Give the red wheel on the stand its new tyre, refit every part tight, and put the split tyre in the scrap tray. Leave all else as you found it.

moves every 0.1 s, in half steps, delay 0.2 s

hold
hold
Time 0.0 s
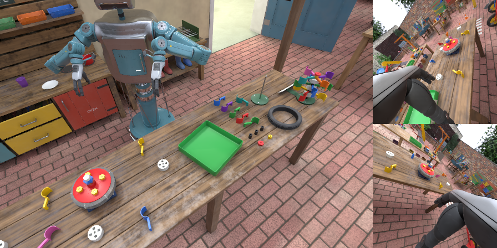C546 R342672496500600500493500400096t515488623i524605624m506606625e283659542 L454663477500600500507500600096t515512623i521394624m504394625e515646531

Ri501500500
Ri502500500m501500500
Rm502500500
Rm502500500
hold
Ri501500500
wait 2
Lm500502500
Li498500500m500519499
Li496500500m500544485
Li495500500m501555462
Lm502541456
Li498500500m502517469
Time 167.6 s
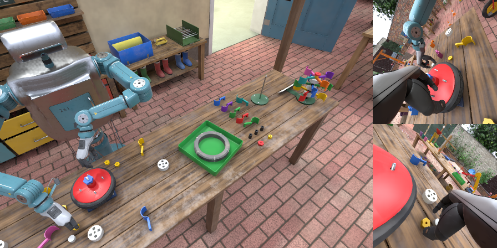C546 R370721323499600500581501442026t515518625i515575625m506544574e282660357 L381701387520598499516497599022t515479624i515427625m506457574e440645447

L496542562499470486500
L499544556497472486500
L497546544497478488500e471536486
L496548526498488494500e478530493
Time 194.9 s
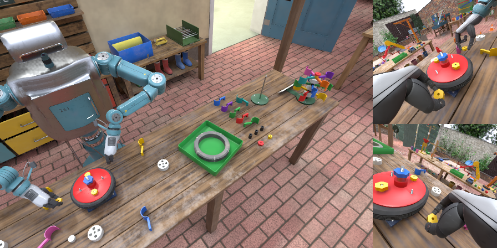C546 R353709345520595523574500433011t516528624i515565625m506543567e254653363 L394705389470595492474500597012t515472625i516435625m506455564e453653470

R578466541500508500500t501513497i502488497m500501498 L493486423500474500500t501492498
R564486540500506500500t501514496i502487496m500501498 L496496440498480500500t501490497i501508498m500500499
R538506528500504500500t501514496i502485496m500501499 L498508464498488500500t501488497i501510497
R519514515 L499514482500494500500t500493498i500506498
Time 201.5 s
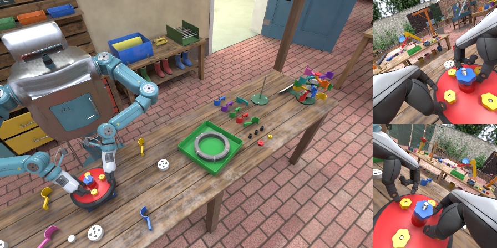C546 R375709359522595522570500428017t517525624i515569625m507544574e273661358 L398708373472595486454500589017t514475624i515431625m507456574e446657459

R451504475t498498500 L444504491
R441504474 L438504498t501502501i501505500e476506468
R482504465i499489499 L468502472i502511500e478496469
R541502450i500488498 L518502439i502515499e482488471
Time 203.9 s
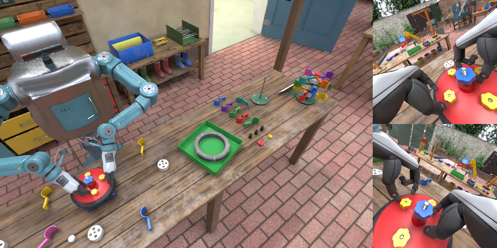C546 R373709360522595521570500428016t518526624i515570626m507544574e273660358 L396708375472595485454500589016t513474624i516431625m507456574e446658459

R451504475t498498500 L444504491
R441502474t498498500i499495499 L434502498i501503500
R475502456i497490498 L460500470i502508499
R524504439i497480497e535494488 L504502438i503517499
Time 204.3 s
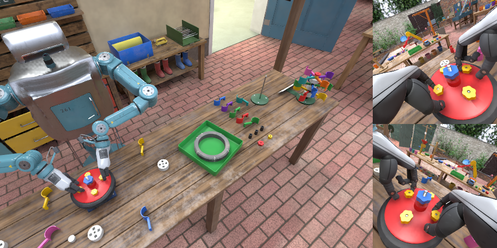C546 R366708358522595522571499430024t516525624i518585627m507544574e264658360 L389708374473595485452501588024t515475624i513417626m507456574e442659455

R556500469i499490498e555502485 L545500457
R551500511i500499500e547508491 L552500499i500501500
R540500532i500503501 L549498521
R540502540t506502500 L551500523
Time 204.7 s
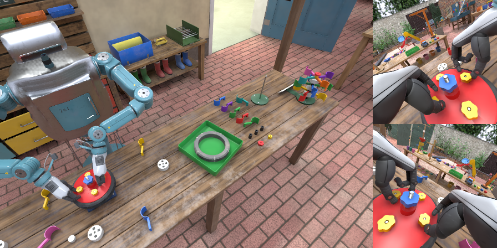C546 R372708351521595521570501428018t510522624i515566624m507544574e271658358 L392709367472595486455500589018t519478625i516433625m507456574e441658453

R517504549t512504501 L532502536t492495499i500499500e526494534
R483504549t515509500 L497502546t493492498e517498525
R457500515t506505500 L462498526t499498499
R457500481500498500500t500501500 L452498495500498500500t501500500
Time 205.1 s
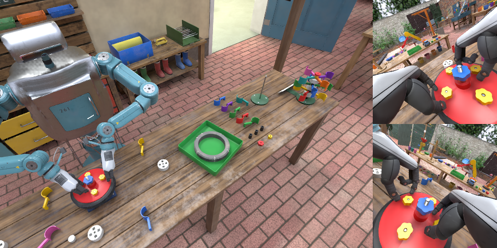C546 R374709360521595521570500428017t517524624i515569625m507544574e273660358 L398709374472595485454500589017t514475624i515431625m507456574e446658460

R462502466500484500500t497499500 L453502479502484500500
R459504455500472502500 L443502477500472502500
R471502452500468502500i498497499 L460502474500466500500
R495502454498468502500t499503500i496497499 L491500475500464500500t501498500i502503499
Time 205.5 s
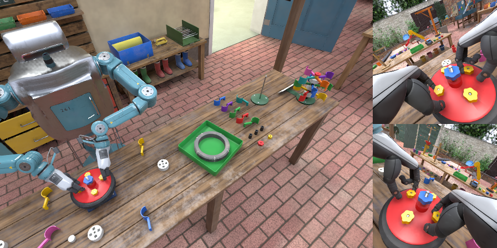C546 R369709358520595525579500439020t516525624i519577627m507544574e266657359 L390709372475595482444500583021t515475624i514423626m507456574e440661453

R528500496500464500500t499505500i499502499 L524500493500462500500t500496500i500499500e485504485
R537500516500466500500 L537500510500464500500e498502498
R523500517500478500500t500504500 L523500511500478500500t500497500e504502504
Rt500504500 L508500504t500497500
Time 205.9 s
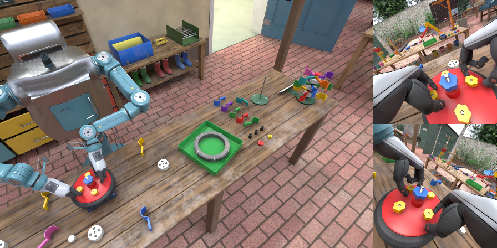C546 R370709354512595528591500459016t515528624i515575625m507544574e270655357 L392709370480595477424500565016t515472624i515426625m507456574e435662448

Rt502505499i501494500 Lt501495499i501507499m500500499
Rt503515495i502483497m500500498 Lt501486496i502517497m500500497
Rt504525490i503474493m500500497 L502500500t502476491i503525492
Rt504526490i503478493m500500497 Lt502474490i503522492m500500497
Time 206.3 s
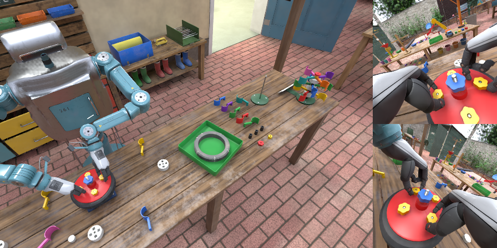C546 R371709355511595528593501463011t514530624i516569625m507544573e271655357 L392709371480595476422500563011t516471624i516433625m507456573e435663449

Rt504527490i503479493m500500497 Lt502473490i503523492m500500497
Rm500500497 Lm500500497
Rm500500497 Lm500500497
R504500500500514500500m500500497 L504500498500514500500t501473489m500500497
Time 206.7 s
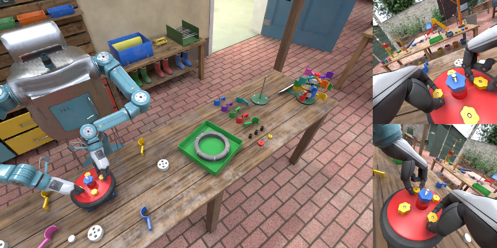C546 R371709355511595529593501463009t514532624i517566624m507544569e271655357 L392709371481595476422500563009t517470624i515434624m507456569e435663449

R502500500500528500500t504527489m500500497 L504500498500530500500
R502500502500536498500e492504504 L504500498500538500500m500500497
R502502500500540498500m500500497 L506500498500538500500
R502502500500540500500 L506500498500538500500
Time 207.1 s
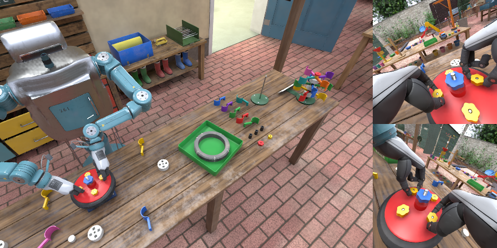C546 R370709355515595527586501448008t512532624i517567624m507544566e270655357 L392709370477595480434500575009t518469624i515434624m507456566e439661451

R502502500500540500500 L504500496500540500500t498473490m500499498e523480517
R502502498498540498500t511525490m500501499 L502500496500540502500
R500502498498542498500 L502500496500540502500
R500502496500542500500t515525491i501478493 L502500496500540500500t495474489
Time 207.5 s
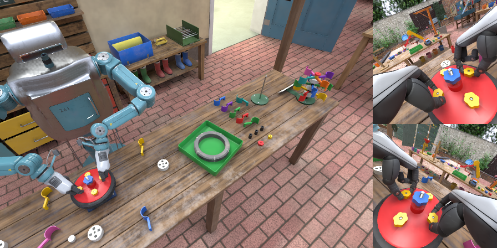C546 R371709356522595522568501427007t507534622i518567624m507544563e270658358 L393709371472595487456500590009t520469624i515434624m507455563e443658455

R502502500500540498500e520514501 L502500496500540500500
R504502502498540498500 L502500496500540502500
R504500502498540498500t516525490i501479492 L504500498500538502500
R506500500500528498500 L508498498500526500500t493476490i504523491
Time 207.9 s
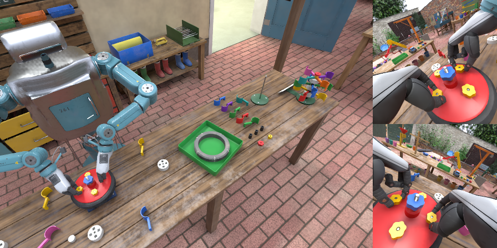C546 R370709355527595513542500409006t507535622i518566625m507545563e273661359 L392709370469595496486500599007t521467624i515435624m507455563e445655456

hold
R510500503
hold
R502500500500500500500t517524490i502481493 L502500500t491476490
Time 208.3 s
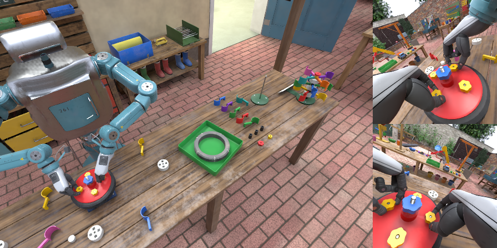C546 R369709355528595511534500406005t509535622i517565624m507545563e275663359 L392709370469595498494500600007t521467624i515435624m507455563e446654456

L502500500500500500500
L504500500
hold
Rt513521492i502483494 Lt496480492i504521492
R516498505t505509497i501494498 L514500501t498491497i502509498
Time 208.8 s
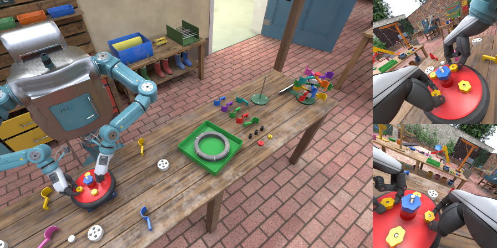C546 R369709354527596511535501406004t512536623i516564624m507545563e274663359 L391709370469595498494500600007t519467624i515435624m507455563e445654456

R522498505t497499500i500502501 L518498499t503501500i500498500
Rt498498500i500502501 Lt502502500i499498500
R516500505t501498500i501502500 Lt500502500i499498500
Rt504499500i501502500 Lt498502500i499498500
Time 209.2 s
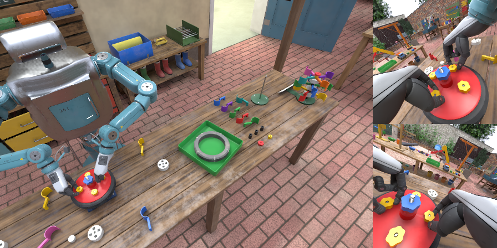C546 R369709355528596511534501406007t509534623i515566624m507545563e276663359 L392709370469595498494500600009t521468624i516434624m507455563e446654456

Rt506497501i501503500 Lt498503500i500497500
Rt508490501i500507500m500499505 L504500500t495508500i500494500m500501505
R504500500t509489502i499507501m500498507 Lt493509500i500495501m500501506
Rt508489502i499504501m500498508 Lt495506500i500498501m500500506
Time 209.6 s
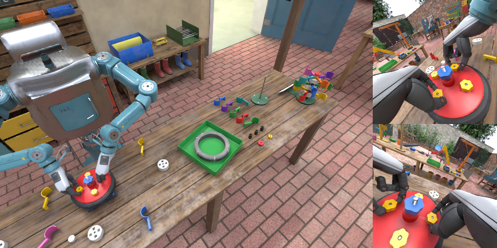C546 R371709355528595511535501406014t511528623i516571624m507544564e276663359 L393709370469595498494500600016t520474624i515429624m507456564e446653457

Rt503494501i499500501m500500506 Lt498502500m499500506
Rt499500500i499498500 Lm499500505
Rm500501502 Li500501500
Lm500500502
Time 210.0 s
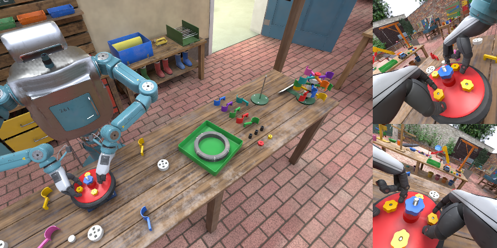C546 R371709355528595511534500406025t518519625i515574626m507543572e276663359 L393709370469595498494500600023t515479624i515427625m506456571e446653457

R500498500m499500501 L500498500
R500486500t499501500 L500488500
R500468498t499499500i500502500m500500501 L502474502
R499462486498492500500t499498500 L513464513500502496500
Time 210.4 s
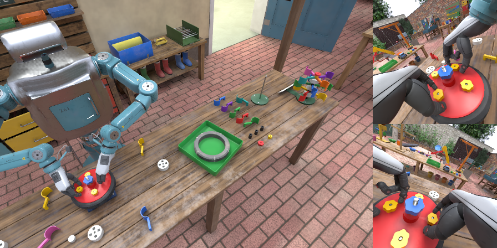C546 R371708355528595511534500406023t516521624i515573625m506543574e276663359 L393708370469595498494500600022t515479624i515427625m506456574e446653457

R500468472496484502500 L530464528501502490500
R499480456494476506500t500498500 L546462541501502484500
R499492446492468508500 L557460552501502480500
R500504440492466508500 L563458556501504478500e533454554
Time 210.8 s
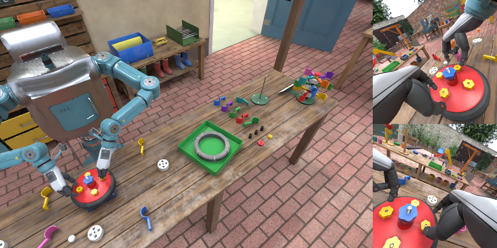C546 R371701350525596511544499410025t515519624i515575625m506543574e274658357 L399700375475597499495500600022t515479624i515427625m506456574e450648462

R500514442492466508500 L565460558501504478500e531454558
R500522442490464507500 L561462556501504480500
R499530444490464507500 L557464552503502482500
R501530446490464507500 L548470541503502484500
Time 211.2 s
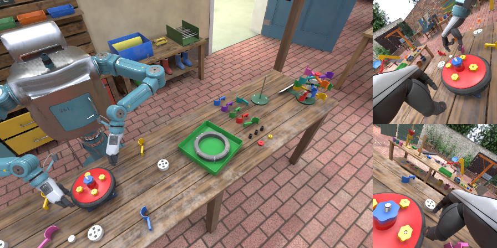C546 R370704337517598510565497425026t515518624i515575625m506543574e273655357 L413692387491600499497501600022t515479624i515427625m506456574e457639474

R501532446492464508500 L534478530503502488500
R501534446492464508500 L519488515
R501532446490464507500 L506496504500500498500
R501532448490464507500 L500500500
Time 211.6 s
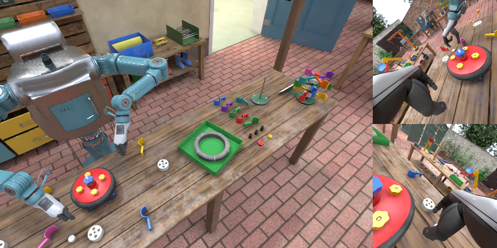C546 R370711326509599508583497444026t515518624i515575625m506543574e276655356 L421687394499600500499500600022t515479624i515427625m506456574e459636481

R501532448490464507500
R501530454490468507500
R500526462492474506500
R500524474494482504500
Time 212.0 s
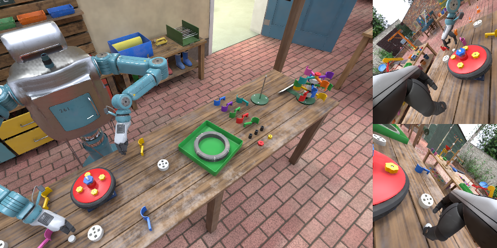C546 R370717315503600502594498467026t515518624i515575625m506543574e285657356 L421687394500600500498500600022t515479624i515427625m506456574e459636481

R499524486496490502500
R500518494498496502500
R500508498
hold
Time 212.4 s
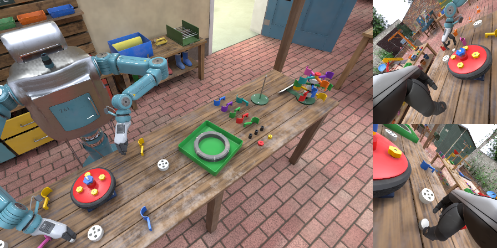C546 R370722311501600500597499475026t515518624i515575625m506543574e290659357 L421687394500600500498500600022t515479624i515427625m506456574e459636481

hold
hold
R498512500
R498524500t500503500i500497500e506504502
R498532500t500504500i500496500m500500499
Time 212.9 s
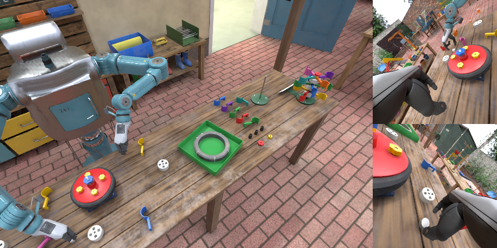C546 R370722311500600500597500475026t515518624i515575625m506543574e290660357 L421687394499600500498500600022t515479624i515427625m506456574e459636481

R500530500t500502500i500498500m499500500
R500526500t500505499i500496499
R500518500t500502500i500497500
R500510500t500504500i500496500
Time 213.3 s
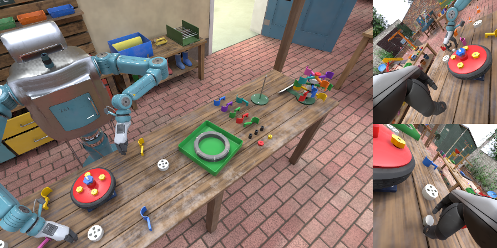C546 R370729311500600500597500475022t515521624i515572625m506543574e292662358 L421687394499600500498500600022t515479624i515427625m506456574e459636481

R500504500
Rt500504500i500496500m501500500
Rt500504500i500496500
Ri500496500
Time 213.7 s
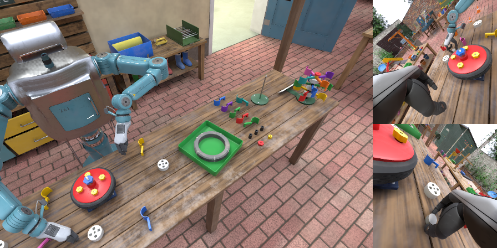C546 R370730311500600500597500475016t515525624i515569625m506543574e293663358 L421687394499600500498500600022t515479624i515427625m506456574e459636481

Rt500504500i500495500
Rt500502499i500497499
Rt500508498i501492498m500500498
Rt501514496i502487496m500500497
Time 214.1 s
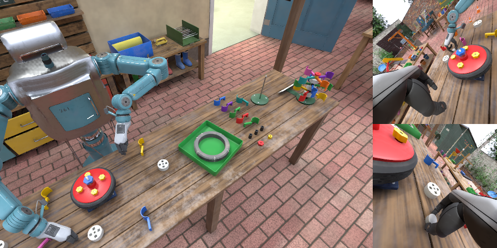C546 R370730311500600500597500475011t515528624i515565626m507543574e293663358 L421687394499600500498500600022t515479624i515427625m506456574e459636481

R498500498t501515496i502486496m500500497
Rt501515496i502486496m500500497
Rm500500497
Rm500500497
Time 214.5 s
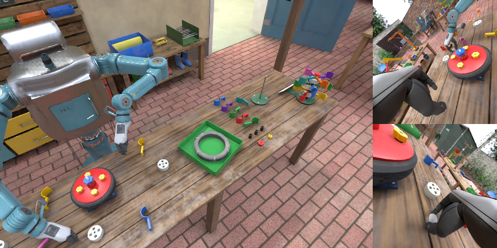C546 R370730311500600500597500475009t515529624i515564625m507544570e293663358 L421687394499600500498500600022t515479624i515427625m506456574e459636481

Rm500500497
R500490502
R500474502m500500497
R503454512500498500500
R506438530m500500497
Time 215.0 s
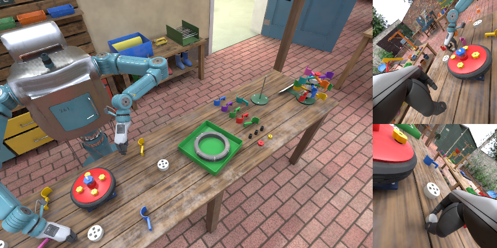C546 R370728311500600500597500475009t515529624i515564625m507544566e291661358 L421687394499600500498500600022t515479624i515427625m506456574e459636481

R511432549500498500500
R516434567500496500500
R517442579m500501499e473464490
R519444583502496500500e478468493
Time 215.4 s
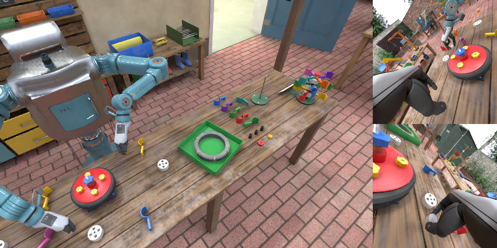C546 R372715321500600499597499477009t515529624i515564625m507544564e284655355 L421687394499600500498500600022t515479624i515427625m506456574e459636481

R519444585502496500500
R519444585502496500500
R519444583502496500500
R519444583500496500500
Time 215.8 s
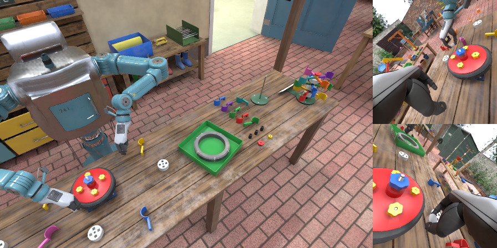C546 R376701340500600499598499480010t515529624i515564625m507545563e281649354 L421687394499600500498500600022t515479624i515427625m506456574e459636481

R519444581500494500500
R519446579
R516460569502496500500
R511484549
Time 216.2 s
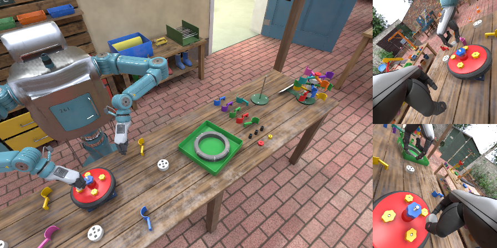C546 R380691355501600499598499483010t515529624i515564625m507545563e283645353 L421687394499600500498500600022t515479624i515427625m506456574e459636481

R506506526
R503518510
R500516502
R500508500
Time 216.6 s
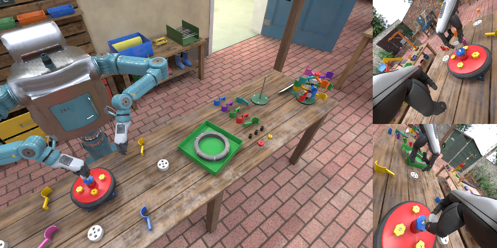C546 R382691363501600500599499484010t515529624i515564625m507545563e286646353 L421687394499600500498500600022t515479624i515427625m506456574e459636481

hold
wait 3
R500500502
R502502504
R502506504e504494500
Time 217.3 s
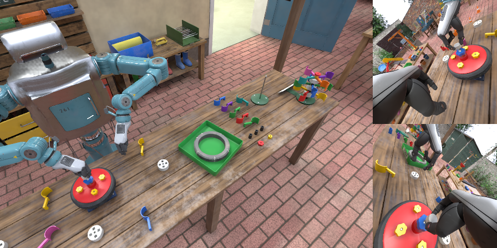C546 R382691363501600500599499484010t515529624i515564625m507545563e286646353 L421687394499600500498500600022t515479624i515427625m506456574e459636481

R502508502
R500508500
R500512500
R500510498
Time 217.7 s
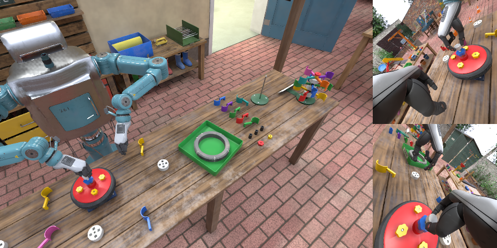C546 R382692363501600500599499484010t515529624i515564625m507545563e286646353 L421687394499600500498500600022t515479624i515427625m506456574e459636481

R500510500
R500508500
hold
hold
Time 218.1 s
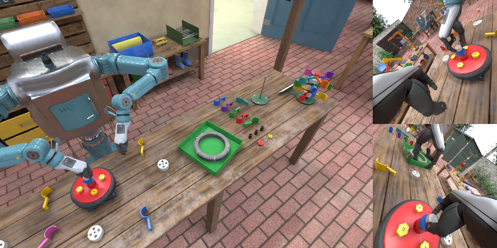C546 R382695363501600500599499484010t515529624i515564625m507545563e286647354 L421687394499600500498500600022t515479624i515427625m506456574e459636481

hold
R500506500t502525491i504476491m500500501
R500510500t504538482i507464481
R500514500t505540480i508462479
R500514500t505540480i508462479
